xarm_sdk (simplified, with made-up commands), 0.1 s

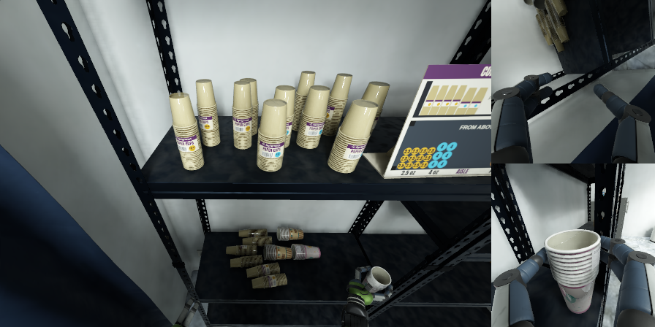R 445 -570 712, 45 -89 1, -89 -45 0, 69, tips 0 -43 145, 12 43 147, -12 43 147. L 317 201 755, 79 -18 -59, -48 42 -77, 62, tips 0 40 145, 12 -39 147, -12 -39 147. Base. Head 0 38. Camera 117 -1 1597, 79 0 -62, 0 -100 0
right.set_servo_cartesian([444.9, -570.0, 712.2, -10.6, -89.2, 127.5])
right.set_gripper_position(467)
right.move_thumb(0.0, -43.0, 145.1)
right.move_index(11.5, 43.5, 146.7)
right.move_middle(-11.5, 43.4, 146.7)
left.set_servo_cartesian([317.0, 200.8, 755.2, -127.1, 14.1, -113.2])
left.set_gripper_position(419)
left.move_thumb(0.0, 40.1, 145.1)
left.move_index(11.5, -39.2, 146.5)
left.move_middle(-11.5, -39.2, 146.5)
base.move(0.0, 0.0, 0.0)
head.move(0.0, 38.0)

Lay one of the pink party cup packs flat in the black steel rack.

right.set_servo_cartesian([445.2, -569.2, 704.1, 143.9, -89.7, -27.0])
right.set_gripper_position(367)
right.move_thumb(0.0, -27.2, 143.4)
right.move_index(11.5, 29.8, 145.6)
right.move_middle(-11.5, 29.8, 145.6)
left.set_gripper_position(422)
left.move_thumb(0.0, 40.4, 145.1)
left.move_index(11.5, -40.1, 146.6)
left.move_middle(-11.5, -40.1, 146.6)
base.move(0.2, 0.0, 0.0)
